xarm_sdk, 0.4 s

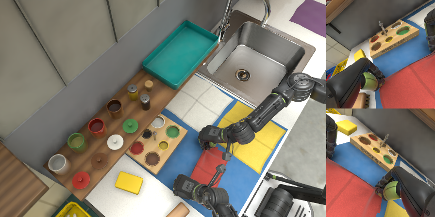R 518 184 23, -1 10 -100, 99 16 0, 0, tips 15 36 125, 21 49 125, 5 47 126, -13 47 122, -28 49 110. L 490 366 25, 2 -10 -100, -99 -16 0, 0, tips 14 -41 124, 19 -52 126, 3 -51 125, -13 -47 121, -28 -49 109. Base. Camera 434 584 1038, 29 -38 -88, -79 -61 0
right.set_servo_cartesian([518.1, 183.5, 23.2, 179.8, -5.6, 99.2])
right.set_gripper_position(0)
right.move_thumb(14.7, 36.4, 124.9)
right.move_index(21.3, 48.7, 125.1)
right.move_middle(4.7, 47.4, 125.8)
right.move_ring(-12.6, 47.1, 121.7)
right.move_little(-27.7, 48.9, 109.6)
left.set_servo_cartesian([489.6, 365.7, 25.2, -180.0, -5.6, -81.0])
left.set_gripper_position(0)
left.move_thumb(13.7, -40.8, 124.2)
left.move_index(19.1, -52.5, 126.0)
left.move_middle(3.4, -51.3, 125.0)
left.move_ring(-12.8, -47.5, 121.2)
left.move_little(-27.6, -49.1, 109.4)
base.move(0.0, 0.0, 0.0)

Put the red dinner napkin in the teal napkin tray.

right.set_servo_cartesian([520.5, 183.8, 22.6, 179.8, -5.6, 99.1])
right.move_thumb(15.6, 47.2, 120.9)
right.move_index(19.9, 41.4, 122.4)
right.move_middle(4.7, 44.3, 123.8)
right.move_little(-27.6, 48.9, 109.6)
left.set_servo_cartesian([491.9, 366.1, 25.6, -180.0, -5.6, -81.0])
left.move_thumb(17.0, -61.0, 115.9)
left.move_index(19.3, -38.4, 120.4)
left.move_middle(4.2, -45.8, 122.4)
left.move_ring(-12.8, -47.4, 121.2)
left.move_little(-27.5, -49.1, 109.4)
base.move(0.1, 0.1, 0.0)
